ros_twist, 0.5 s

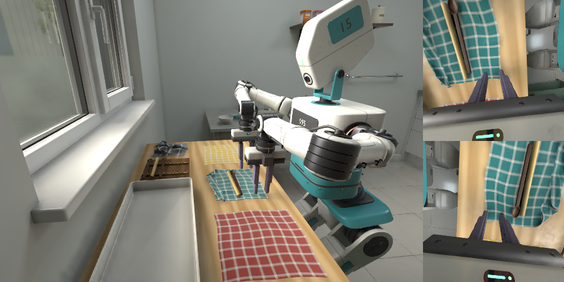R 336 -100 30, 0 9 -100, 100 2 0, 32. L 325 99 30, 0 -7 -100, -100 -1 0, 32. Base. Camera 561 803 485, -7 -94 -34, -100 8 -1

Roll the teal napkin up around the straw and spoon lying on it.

right_twist: {linear: {x: -0.001, y: 0.001, z: -0.024}, angular: {x: 0.00, y: 0.00, z: 0.00}}
right_gripper: {position: 0.032}
left_twist: {linear: {x: 0.000, y: -0.003, z: -0.024}, angular: {x: -0.02, y: 0.00, z: 0.00}}
left_gripper: {position: 0.032}
cmd_vel: {linear: {x: 0.000, y: 0.000}, angular: {z: 0.000}}
